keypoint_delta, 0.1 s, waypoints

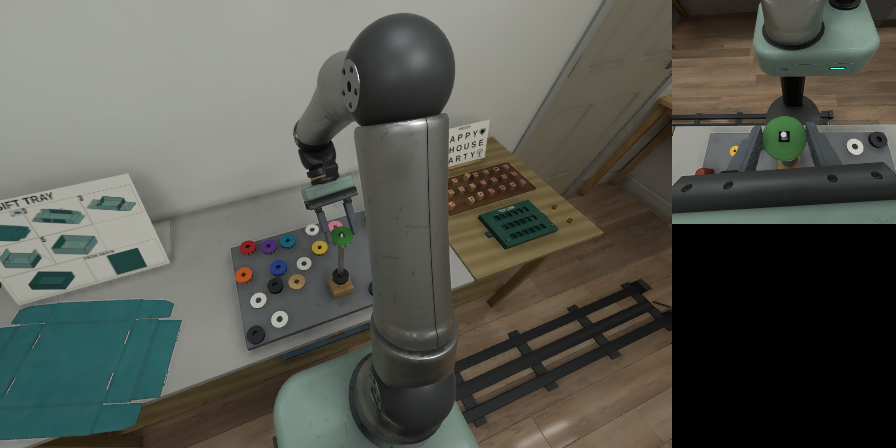R 12 521 379, 28 72 -64, -91 0 -41, 50. Base. Head -19 52. Camera 818, 0 79 61, 100 0 0

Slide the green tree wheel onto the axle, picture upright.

R501571500489501495507501505 B500501500 E499500
